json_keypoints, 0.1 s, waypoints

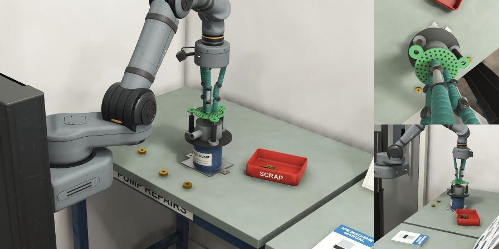R 586 12 192, 0 1 -100, -5 -100 -1, 16. Base. Camera -686 -1116 912, 66 63 -42, 70 -72 2
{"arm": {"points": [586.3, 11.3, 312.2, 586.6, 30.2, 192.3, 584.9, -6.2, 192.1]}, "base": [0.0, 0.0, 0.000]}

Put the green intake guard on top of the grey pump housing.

{"arm": {"points": [586.2, 10.7, 302.6, 586.3, 27.1, 182.7, 584.9, -4.5, 182.5]}, "base": [0.0, -0.6, 0.000]}
